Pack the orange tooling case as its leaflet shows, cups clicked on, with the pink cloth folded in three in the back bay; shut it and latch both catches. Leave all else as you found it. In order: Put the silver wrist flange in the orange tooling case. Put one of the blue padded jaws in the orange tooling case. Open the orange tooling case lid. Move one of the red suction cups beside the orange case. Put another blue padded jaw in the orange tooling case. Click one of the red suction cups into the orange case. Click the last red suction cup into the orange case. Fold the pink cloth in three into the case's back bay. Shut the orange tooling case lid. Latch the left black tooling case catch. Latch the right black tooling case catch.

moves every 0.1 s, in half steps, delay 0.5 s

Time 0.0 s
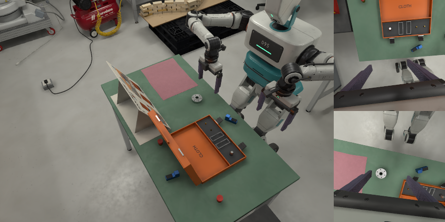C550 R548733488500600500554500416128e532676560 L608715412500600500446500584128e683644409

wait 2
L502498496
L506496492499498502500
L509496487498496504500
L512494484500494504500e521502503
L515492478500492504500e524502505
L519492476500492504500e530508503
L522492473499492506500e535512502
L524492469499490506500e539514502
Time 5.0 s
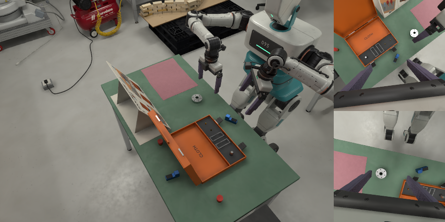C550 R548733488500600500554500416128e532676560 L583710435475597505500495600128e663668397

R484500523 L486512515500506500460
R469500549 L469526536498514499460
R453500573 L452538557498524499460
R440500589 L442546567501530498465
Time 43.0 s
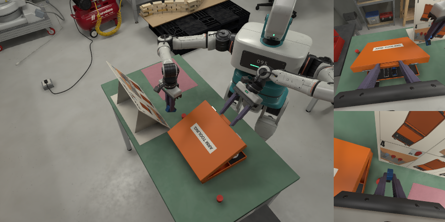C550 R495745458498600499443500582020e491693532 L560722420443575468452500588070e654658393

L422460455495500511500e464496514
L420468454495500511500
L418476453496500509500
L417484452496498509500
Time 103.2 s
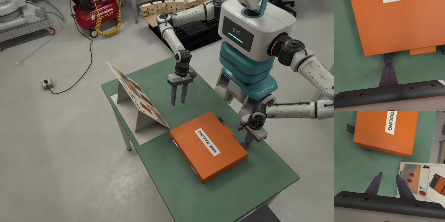C550 R505743464488595471415474453050e492675556 L591766410500600501452500588000e657668391

L480490490
L485494490
L488496492
L493498496
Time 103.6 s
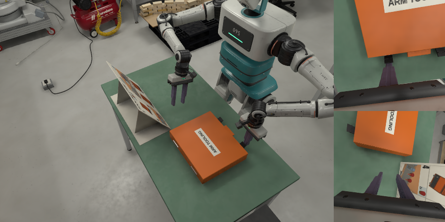C550 R505743464488595471415474453050e492675556 L589761409500600500452499588000e657667391

L496500498
hold
hold
L514494512
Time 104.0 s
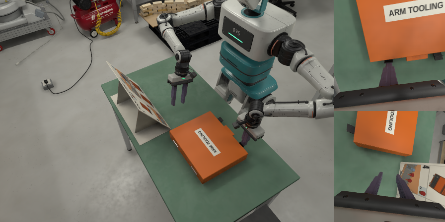C550 R505743464488595471415474453050e492675556 L585758407500600500452500588000e655667390

L529488528500500500500
L519484556503500495500
L496484581504500491500e447494481
L470488592505500489500e402492472
L454490593508500488500
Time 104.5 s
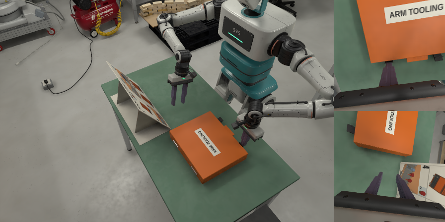C550 R505743464487595471415474453050e492675556 L585758406500600501452500588000e654667389

L449492593508500488500
L448494592508500488500
L449500591508500488500
L453510582507500490500e385510521
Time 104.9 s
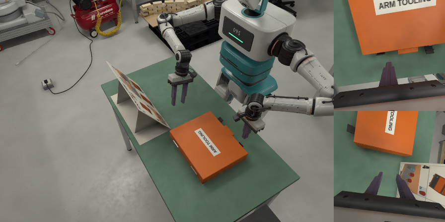C550 R505743464487595471415474453050e492675556 L588755416502600502452500588000e652666389

L468524556
L483532530503500499500
L495522511
hold
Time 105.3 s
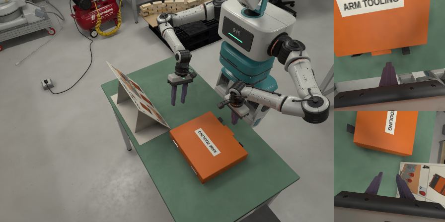C550 R505743464487595471415474453050e492675555 L577753439512599507452500588000e622666386

L498500499
hold
hold
hold
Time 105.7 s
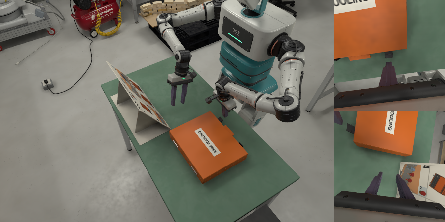C550 R505743464487595471415474453050e492675556 L570758452518598509452501588000e604670390

L502518501501502498500
L502534501
L500534500
L498524499
L495504497
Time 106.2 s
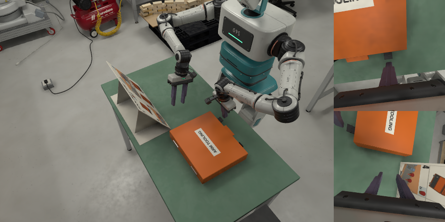C550 R505743464488595471415474453050e492675556 L569758452518598510452500588000e604670390

L489484495
L486474493
L486474493
L484478492
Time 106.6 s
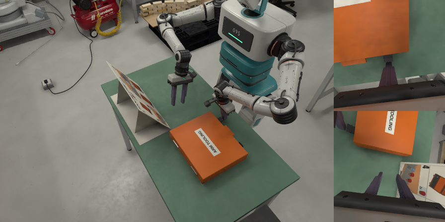C550 R505743464488595471415474453050e492675556 L569763452519598510452500588000e603673391

L482482491
L482488491
L485494490
L487496491
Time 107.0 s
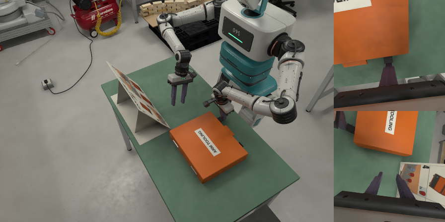C550 R505743464488595471415474453050e492675556 L568762452519598510452500588000e602673391

L487498494
hold
hold
L517490511500500500540
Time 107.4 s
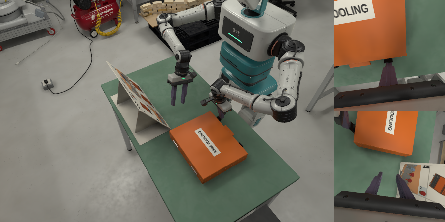C550 R505743464488595471415474453050e492675556 L564758450519598510452500588000e602670391

L535472520500500500540e511484496
L532440516500502500540e514466494
Re500500500 L522410511501500498540e517454493
L511396505501500498540e516448495
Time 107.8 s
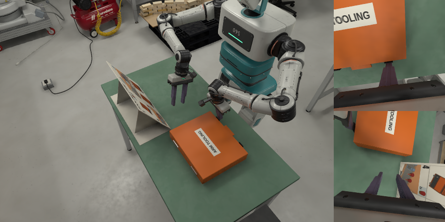C550 R505743464488595471415474453050e492675556 L562757449519598510452500588000e601670391

L504396502501500498540
L502416501501500498540
L502442501501500498536
L500470500
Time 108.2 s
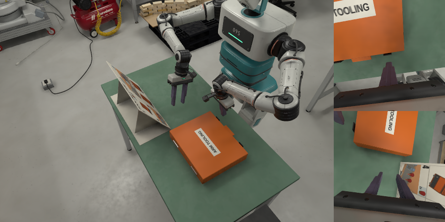C550 R505743464488595471415474453050e492675556 L567750451518598510453500588004e603666390

hold
hold
hold
hold
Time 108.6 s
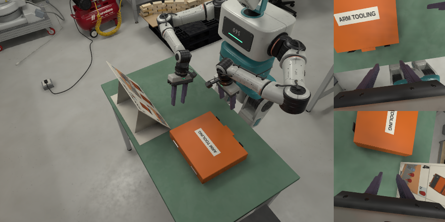C550 R505743464488595471415474453050e492675556 L569729452518598510453500588084e607656389

hold
hold
hold
hold
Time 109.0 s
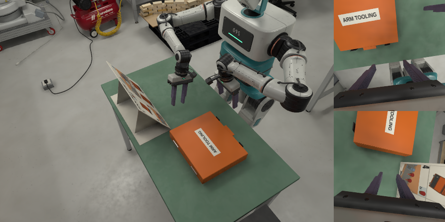C550 R505743464488595471415474453050e492675556 L569725452519598510453500588100e607654390

hold
hold
hold
hold
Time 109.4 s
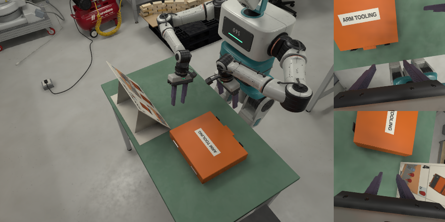C550 R505743464488595471415474453050e492675556 L569725452519598510453500588100e607654390

hold
hold
hold
hold
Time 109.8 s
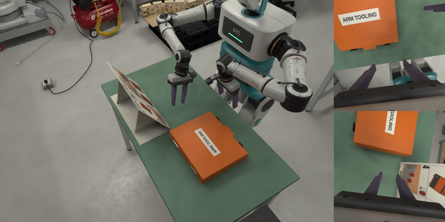C550 R505743464488595471415474453050e492675556 L569725452519598510453500588100e607654390

done
